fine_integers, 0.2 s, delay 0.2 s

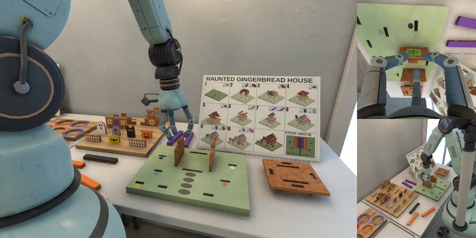R 334 -144 111, 0 -11 -99, 88 -47 5, 38, tips 0 -28 146, 23 12 146, -24 14 146. Base. Camera -217 -312 373, 90 26 -34, 27 -96 -2
33411,-14386,11098,26149,15613,-898,3829,0,-2771,14622,2252,1234,14595,-2417,1424,14637,0,0,0

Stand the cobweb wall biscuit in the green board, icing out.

41342,-9254,13034,22687,20336,-608,4354,0,-2964,14625,2548,1516,14612,-2563,1537,14684,-1,1,0
